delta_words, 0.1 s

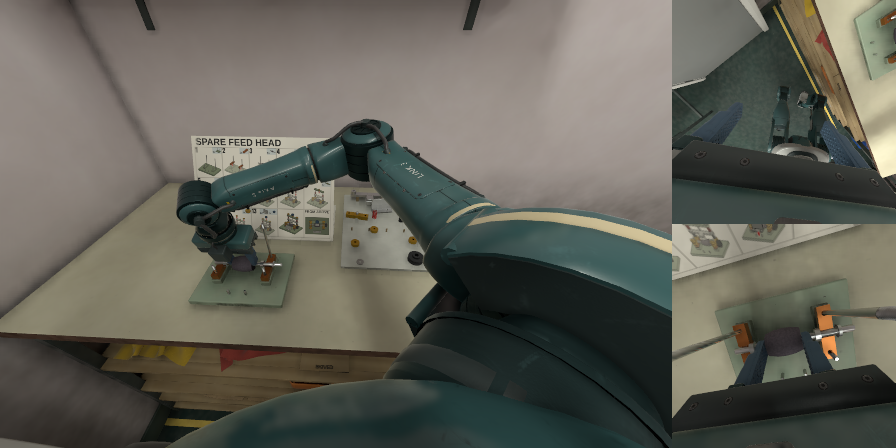R -230 418 364, 1 97 25, 100 1 -5, 48. L -316 162 1, 0 100 0, 74 0 67, 110. Base. Head -42 40. Camera 1327, 0 64 77, 100 0 0

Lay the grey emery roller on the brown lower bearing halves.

R down 3 tipaway 0 close 10 L right 0 B500500500 E501500
